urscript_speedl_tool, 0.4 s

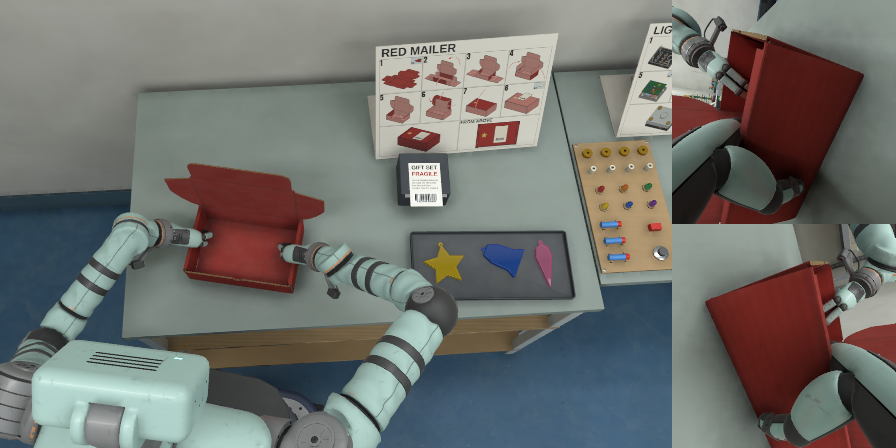R -87 1375 462, -2 88 47, -99 -8 10, 19, tips 13 24 104, 18 55 105, 4 54 105. L -322 1370 499, 7 88 47, -99 0 15, 3, tips 14 -33 103, 22 -49 104, 3 -49 103. Base. Camera 1395, 1 93 36, 100 -1 0

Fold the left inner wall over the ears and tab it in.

speedl(in_tool([0.000, 0.000, 0.000, 0.00, 0.00, 0.00]), a=5) # right
rq_move(197) # right
set_thumb([0.000, 0.000, 0.000]) # right
set_index([0.000, 0.000, 0.000]) # right
set_middle([0.000, 0.000, 0.000]) # right
speedl(in_tool([0.004, -0.001, 0.005, 0.14, 0.01, -0.01]), a=5) # left
rq_move(255) # left
set_thumb([-0.006, 0.039, 0.031]) # left
set_index([0.002, -0.022, 0.012]) # left
set_middle([0.001, -0.012, 0.006]) # left
set_base([0.000, 0.000, 0.000])
